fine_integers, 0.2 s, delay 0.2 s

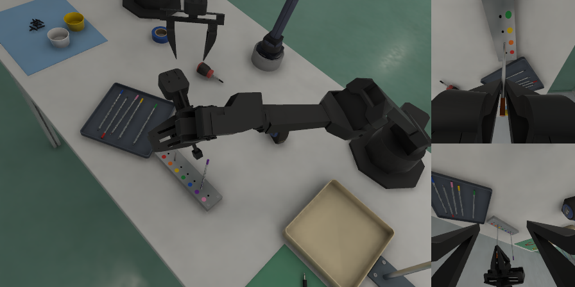R 312 -77 166, 40 36 -84, -68 74 0, 66. L 491 42 128, -17 -47 -86, 94 -34 0, 4. Camera 785 295 713, -48 -25 -84, -63 77 14
31154,-7666,16605,-9455,24155,2734,6600,49137,4241,12753,22747,15900,-6156,373

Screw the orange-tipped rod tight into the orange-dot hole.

31155,-7664,16594,-9462,24164,2724,6600,49677,4376,14476,18481,19835,-4931,1873
